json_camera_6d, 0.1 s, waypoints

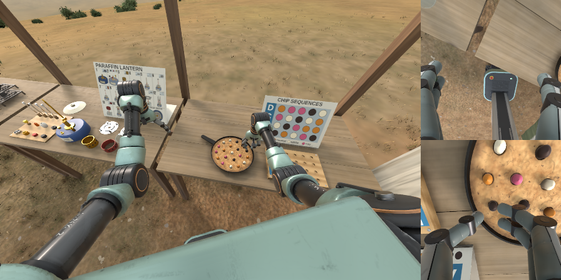R 242 42 870, 0 61 79, -98 -15 11, 18, tips 0 -19 146, 12 17 146, -12 17 146. L -282 -34 689, 0 61 79, 97 -19 14, 126, tips 0 75 145, 12 -74 147, -12 -74 147. Base. Camera 793, 0 -61 -79
{"right": {"position": [0.242, 0.042, 0.870], "rotation": [-0.182, 0.780, -0.598, -0.983, -0.146, 0.109], "gripper": 0.018, "thumb": [0.000, -0.019, 0.146], "index": [0.012, 0.017, 0.146], "middle": [-0.012, 0.017, 0.146]}, "left": {"position": [-0.282, -0.034, 0.689], "rotation": [-0.235, -0.769, 0.594, 0.972, -0.186, 0.144], "gripper": 0.126, "thumb": [0.000, 0.075, 0.145], "index": [0.012, -0.074, 0.147], "middle": [-0.012, -0.074, 0.147]}, "base": [0.000, 0.000, 0.000]}

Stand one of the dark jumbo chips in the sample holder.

{"right": {"position": [0.241, 0.044, 0.876], "rotation": [-0.176, 0.782, -0.598, -0.984, -0.142, 0.104], "gripper": 0.018, "thumb": [0.000, -0.018, 0.145], "index": [0.012, 0.018, 0.146], "middle": [-0.012, 0.018, 0.146]}, "left": {"position": [-0.282, -0.034, 0.690], "rotation": [-0.235, -0.770, 0.593, 0.972, -0.186, 0.144], "gripper": 0.126, "thumb": [0.000, 0.075, 0.145], "index": [0.012, -0.074, 0.147], "middle": [-0.012, -0.074, 0.147]}, "base": [-0.001, 0.000, 0.000]}
